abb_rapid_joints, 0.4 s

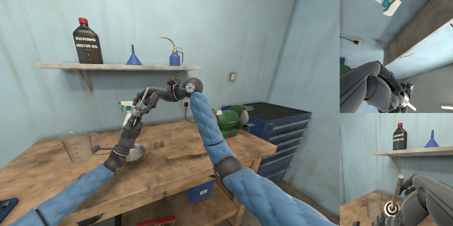R joints 76 13 -15 92 57 -82 33, 634 -70 1192, 11 71 -69, 90 23 38, 27, tips 17 16 124, 26 76 125, 6 44 74, -13 41 66. L joints 73 7 -71 59 47 52 160, 641 -44 1156, -27 -33 91, -84 53 -6, 7, tips 17 -35 123, 24 -57 124, 6 -61 124, -14 -43 57. Torso joints 279. Head -20 19. Camera 177 -32 1323, 89 -32 -33, -34 -94 0
T_ROB_R: MoveAbsJ [76.1,12.6,-14.8,92.3,57.3,-82.0,33.4], vmax, fine, tool0;
T_ROB_R: g_MoveTo 27.2;
T_ROB_R: Set_thumb [17.1,16.2,123.5];
T_ROB_R: Set_index [26.2,76.0,125.0];
T_ROB_R: Set_middle [5.6,43.9,74.4];
T_ROB_R: Set_ring [-13.1,40.5,66.2];
T_ROB_L: MoveAbsJ [72.9,7.2,-70.6,58.9,47.0,52.1,160.3], vmax, fine, tool0;
T_ROB_L: g_MoveTo 7.1;
T_ROB_L: Set_thumb [17.0,-35.1,123.0];
T_ROB_L: Set_index [24.4,-56.8,124.2];
T_ROB_L: Set_middle [5.6,-60.6,123.7];
T_ROB_L: Set_ring [-13.6,-43.0,56.6];
Set_torso [278.7];
Set_head [-20.0,18.9];

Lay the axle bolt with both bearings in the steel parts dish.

T_ROB_R: MoveAbsJ [75.0,12.7,-11.0,88.4,66.5,-80.5,36.1], vmax, fine, tool0;
T_ROB_R: g_MoveTo 16.0;
T_ROB_R: Set_thumb [17.1,23.4,123.5];
T_ROB_R: Set_index [25.7,67.9,125.0];
T_ROB_R: Set_middle [5.6,43.9,74.6];
T_ROB_R: Set_ring [-13.3,40.1,65.5];
T_ROB_L: MoveAbsJ [72.8,7.2,-70.6,58.7,47.0,52.1,160.3], vmax, fine, tool0;
T_ROB_L: g_MoveTo 0.0;
T_ROB_L: Set_thumb [19.0,-56.5,114.6];
T_ROB_L: Set_index [24.4,-48.5,121.0];
T_ROB_L: Set_middle [5.6,-46.7,117.1];
T_ROB_L: Set_ring [-13.4,-42.3,56.3];
Set_torso [279.6];
